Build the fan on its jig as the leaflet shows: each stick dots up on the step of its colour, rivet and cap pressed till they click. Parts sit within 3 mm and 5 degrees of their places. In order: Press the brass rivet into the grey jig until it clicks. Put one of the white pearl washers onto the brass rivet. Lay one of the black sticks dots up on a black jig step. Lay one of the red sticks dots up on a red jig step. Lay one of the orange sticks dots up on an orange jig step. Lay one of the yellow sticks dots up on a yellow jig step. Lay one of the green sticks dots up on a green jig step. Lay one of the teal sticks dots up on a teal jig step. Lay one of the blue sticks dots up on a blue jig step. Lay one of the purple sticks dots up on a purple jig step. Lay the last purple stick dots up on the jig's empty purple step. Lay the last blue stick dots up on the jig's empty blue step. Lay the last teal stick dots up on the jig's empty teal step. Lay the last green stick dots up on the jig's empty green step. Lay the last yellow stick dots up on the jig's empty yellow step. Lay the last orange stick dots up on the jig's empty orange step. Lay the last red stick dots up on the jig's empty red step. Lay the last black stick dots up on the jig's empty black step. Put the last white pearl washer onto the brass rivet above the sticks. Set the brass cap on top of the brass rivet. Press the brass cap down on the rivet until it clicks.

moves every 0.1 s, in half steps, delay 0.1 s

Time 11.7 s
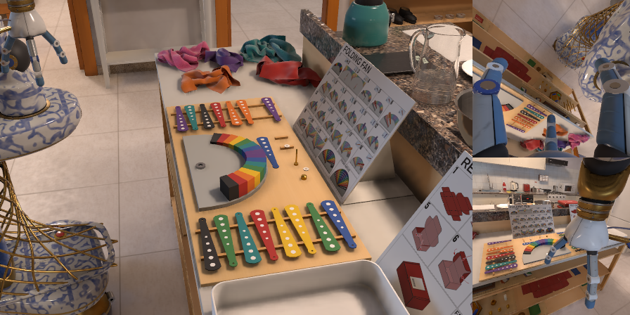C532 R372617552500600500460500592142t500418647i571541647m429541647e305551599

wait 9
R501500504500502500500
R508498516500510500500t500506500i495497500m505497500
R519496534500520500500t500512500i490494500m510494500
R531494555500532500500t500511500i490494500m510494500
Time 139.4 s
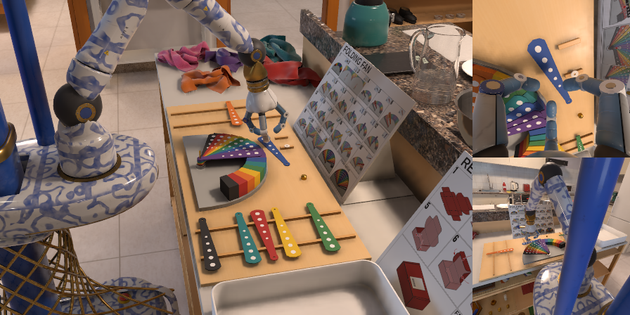C532 R517679572518598498580484442040t500472632i524514633m476514633e446565555

hold
hold
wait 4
R500498500501500502500t500497500i502501500m498501500
R501496502500498506500
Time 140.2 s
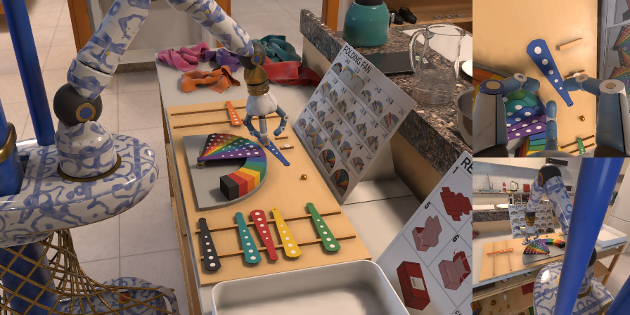C532 R517680572518598498580484442040t500472632i524514633m476514633e447566556

R501498504501498515500m498501500
R504502505503498520500
R503506503503496520500
R503510503503496518500
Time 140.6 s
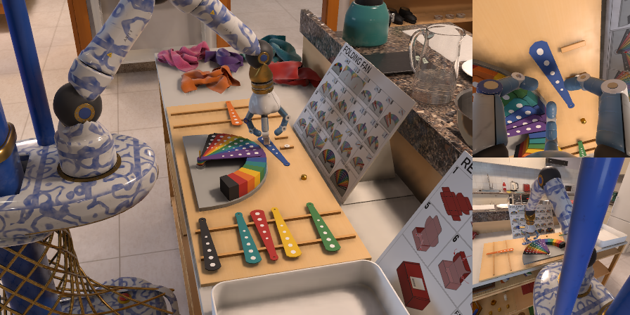C532 R518680572509600499582492443045t500469632i526515633m474515633e450568554

R503510501
R500508500501500504500
R500504500
hold
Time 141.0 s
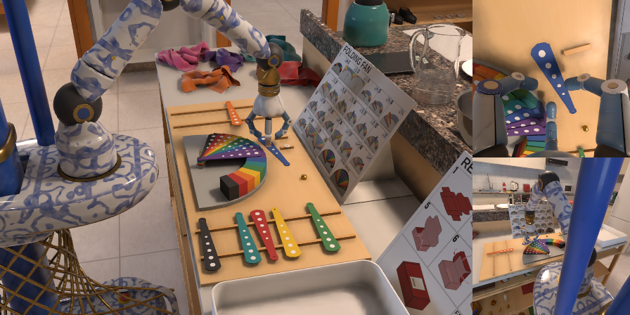C532 R518682573500600500583500444045t500469632i526515633m474515633e454571554

hold
hold
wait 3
R500514500
R500528500
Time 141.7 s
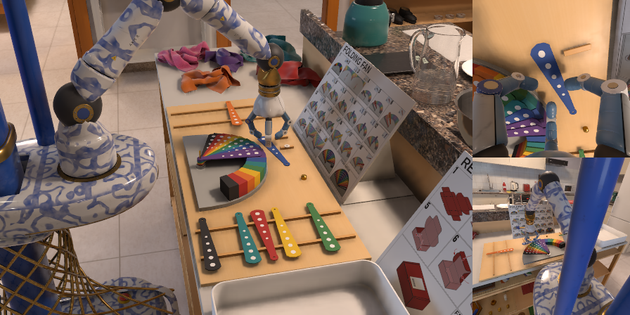C532 R518682573500600500583500444045t500469632i526515633m474515633e455572554

R499530498
R499526498
R500518500
R500512500
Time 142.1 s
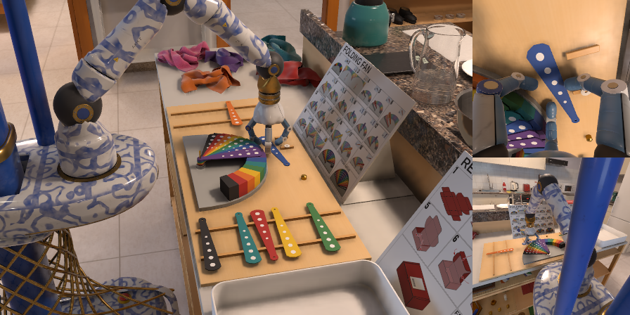C532 R518689573500600500583500444045t500469632i526515633m474515633e457574555

hold
Rt500499501
Rt500501500i496498499m504498499
Rt500504499i493496497m507496497
Rt500505499i492495497m508495497
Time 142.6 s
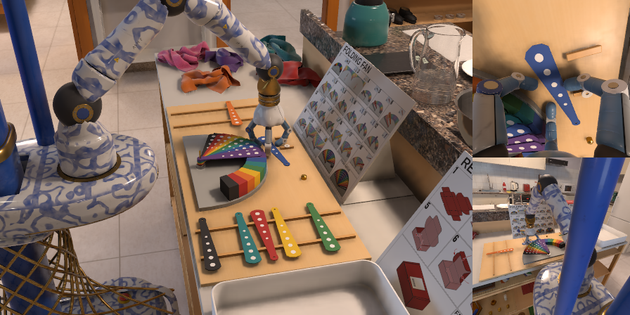C532 R518689573500600500583500444043t500469632i525514632m475515632e457575555

Rt500506499i495497498m505497498
Rt500498502i505503503m495504503
Ri506504503m493506504
Rt500497502i507504503
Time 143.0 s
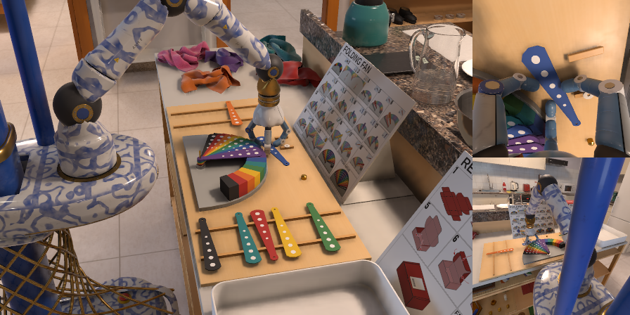C532 R518689573500600501583500444038t500471631i523513631m478513631e458575555

Ri506504502
Rt500497502i506504502m495503502
R502504499m495503502
R502502499498500501500i505503503m495504502
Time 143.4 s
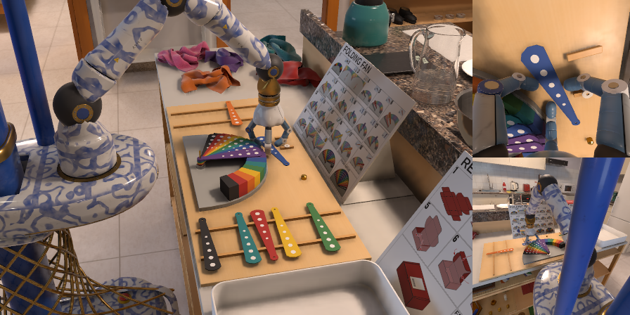C532 R518689573500600500583500444043t500470632i526515632m475514632e458575555

Ri504503503
Rm497502502
hold
Ri503502502
Ri502502502
Rm499501501
hold
Rm499500501
hold
Ri501502502m500500501
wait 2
Rt500499500m501499501
hold
